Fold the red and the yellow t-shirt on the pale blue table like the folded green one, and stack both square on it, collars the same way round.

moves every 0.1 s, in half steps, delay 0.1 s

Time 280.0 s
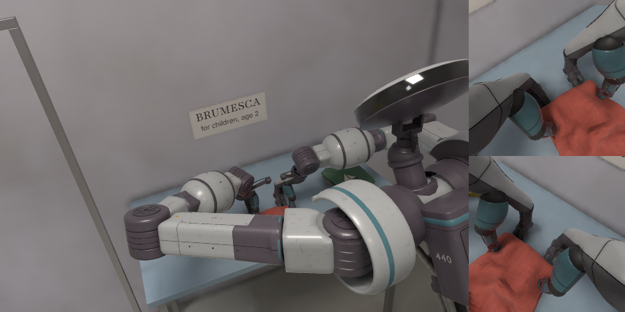C532 R518750543497597474451521584047t521524653i530592655m506592654e647686558 L488749535518597482518479404047t522476653i530408655m506408655e425658425

Ri500495500 Lt500494500m500505500
R502500496t500504500i500495500m500496500 L501502497t500495500i500506500m500506500
R502502496t500503500i500495500m500496500 L501502497t500496500i500506500m500506500
R502502496t500503500i500495500m500496500 L501502494t500496500i500506500m500506500
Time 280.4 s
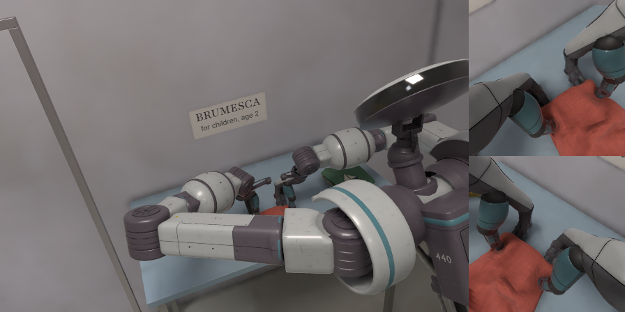C532 R518750542497597474451521584037t522529653i530586655m506587654e647686557 L488749535518597482518479404034t522469653i530415655m506415655e425658424

R502502496t500503500i500495500m500496500 L501500494t500496500i500506500m500506500
R502500496t500503500i500495500m500496500 L500500496t500495500i500506500m500506500
R502502496t500504500i500494500m500496500 L501500497i500506500m500506500
R502502496i500494500m500496500 L501502497t500495500i500506500m500506500e500494500
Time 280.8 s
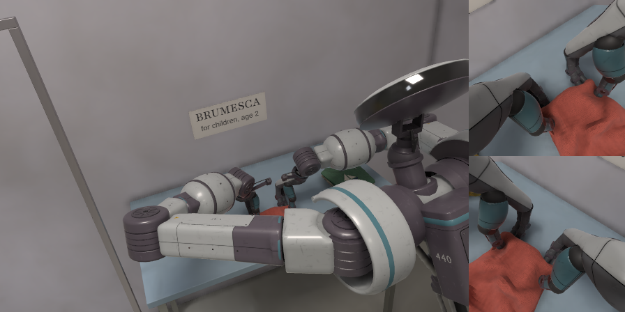C532 R518750541497597474451521584028t522532653i530579655m506582654e648686557 L488749534518597482518479404022t522465654i530423655m506423655e425658423

Rt499504500i500494500m500496500 L501502497t499495500i500507500m500506500
R502500496t499504500i500494500m500496500 L500500496t499494500i500507500m500506500
R502502496t500504500i500494499m500496500 L501502494t500494499i500507499m500506499
R502502496t500505500i500493499m500496500 L501502494t500493499i500508499m500506499
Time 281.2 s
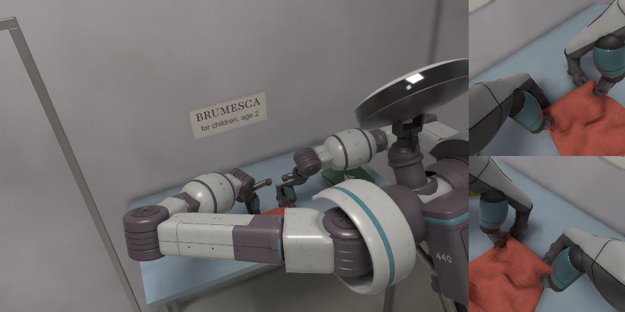C532 R519750540497597474451521584019t521536653i530573655m506577654e648686557 L488750533518597482518479404012t521461654i530429656m506429655e425657423

R502502496t500505500i500493499m500496500 Lt500493499i500508499m500506499
R502502496t500505500m500496500 L500502496t500498499i500507499m500506499
R502502496t500506500i500494500m500495500 L501502494i500503499m500506500
R502502496t500507500i500494500m500495500 L501502494m500506499
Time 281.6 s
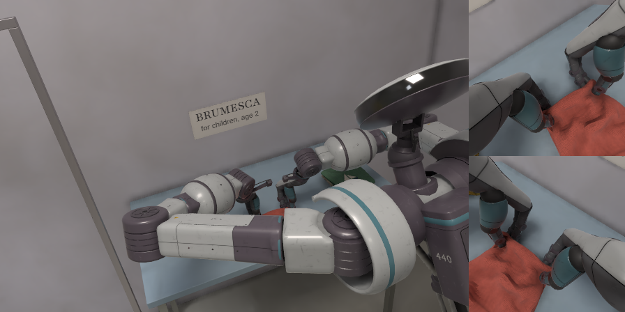C532 R519751540497597474451521584010t522540654i530568655m506572654e648687557 L489750532518597482518479404008t522462654i530433656m506434655e424657422

R502502496t499507499i500493499m500495500 Lt500496499i500503499m500501499
R502502496t499506499i500493498m500495500 L500502496t501484496i499511496m500503497
R502502496t499503499i500497499m500495500 Lt502472491i499519492m500507495
Rm500494500 L501502497t503464486i499524489m501511494
